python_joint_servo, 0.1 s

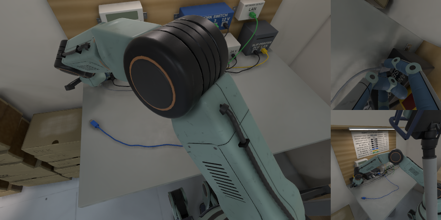R joints -36 32 78 -43 41 68, 592 330 886, 55 -3 -84, 83 -9 55, 22, tips 0 28 102, 13 -3 143, -15 0 145. Torso joints 133. Base. Head -15 56. Camera 54 192 1371, 54 -14 -83, -26 -97 0
arm.servo_j([-0.637, 0.559, 1.360, -0.751, 0.709, 1.192])
arm.gripper.move(0.022)
arm.move_thumb(0.000, 0.028, 0.102)
arm.move_index(0.013, -0.003, 0.143)
arm.move_middle(-0.015, 0.000, 0.145)
torso.move(0.133)
base.move(0.000, 0.000, 0.000)
head.move(-0.259, 0.976)

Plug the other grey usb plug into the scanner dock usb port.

arm.servo_j([-0.631, 0.573, 1.334, -0.740, 0.714, 1.173])
arm.gripper.move(0.007)
arm.move_thumb(0.000, 0.028, 0.103)
arm.move_index(-0.004, 0.000, 0.136)
arm.move_middle(0.005, 0.000, 0.136)
